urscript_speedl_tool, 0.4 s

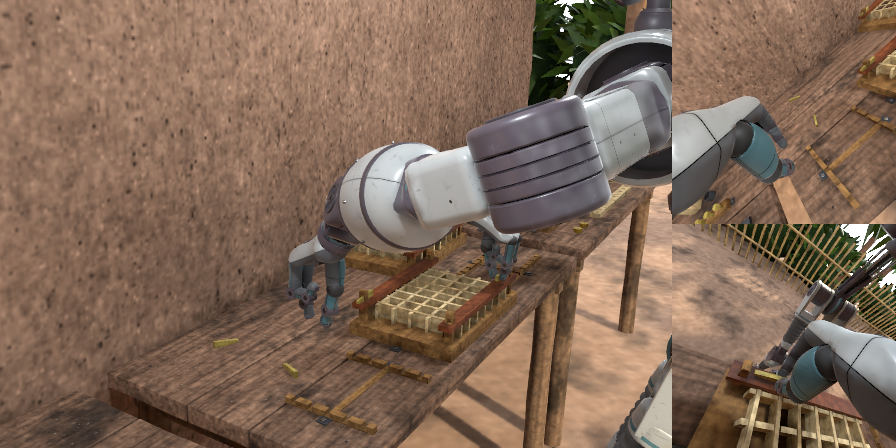R 404 646 1674, 3 100 -2, 72 -4 -70, 0, tips 21 44 153, 25 66 155, 8 56 79. L -32 529 1176, 0 100 0, 69 0 -72, 11, tips 21 -36 153, 23 -80 155, 9 -54 93. Base. Camera 754, 0 30 95, 100 0 0

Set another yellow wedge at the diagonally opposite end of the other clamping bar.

speedl(in_tool([0.020, -0.005, 0.011, 0.00, 0.00, 0.00]), a=5) # right
rq_move(255) # right
set_thumb([0.000, 0.000, 0.000]) # right
set_index([0.000, 0.000, 0.000]) # right
set_middle([0.000, 0.000, 0.000]) # right
speedl(in_tool([0.000, 0.000, 0.000, 0.00, 0.00, 0.00]), a=5) # left
rq_move(231) # left
set_thumb([0.000, 0.000, 0.000]) # left
set_index([0.000, 0.000, 0.000]) # left
set_middle([0.000, 0.000, 0.000]) # left
set_base([0.000, 0.000, 0.000])
